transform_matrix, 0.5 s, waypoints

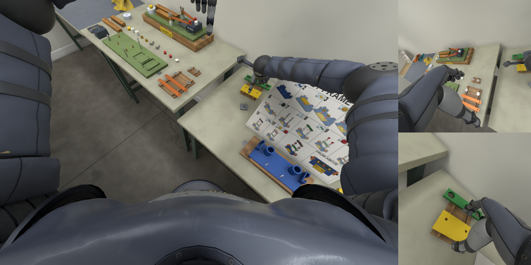R 683 -301 58, 0 0 -100, 80 -60 0, 71, tips 15 4 125, 24 90 126, 7 90 125, -10 40 66, -22 39 60. L 556 -26 424, 0 0 -100, -100 0 0, 96, tips 15 12 123, 21 -106 124, 4 -106 125, -13 -107 122, -28 -104 102. Base. Head 0 63. Camera 113 0 614, 45 0 -89, 0 -100 0
right matrix: 0.602 0.798 -0.003 0.683 0.798 -0.602 0.002 -0.301 0.000 -0.004 -1.000 0.058; gripper: 0.071; thumb: 0.015 0.004 0.125; index: 0.024 0.090 0.126; middle: 0.007 0.090 0.125; ring: -0.010 0.040 0.066; little: -0.022 0.039 0.060
left matrix: 0.000 -1.000 0.000 0.556 -1.000 0.000 0.000 -0.026 0.000 0.000 -1.000 0.424; gripper: 0.096; thumb: 0.015 0.012 0.123; index: 0.021 -0.106 0.124; middle: 0.004 -0.106 0.125; ring: -0.013 -0.107 0.122; little: -0.028 -0.104 0.102
base: 0.000 0.000 0.000
head: -0.001 1.100

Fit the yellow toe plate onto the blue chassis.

right matrix: 0.602 0.799 0.004 0.684 0.799 -0.602 -0.007 -0.301 -0.003 0.007 -1.000 0.025; index: 0.024 0.090 0.125; little: -0.021 0.038 0.060
left matrix: 0.000 -1.000 -0.001 0.557 -1.000 0.000 0.000 -0.026 0.000 0.001 -1.000 0.424
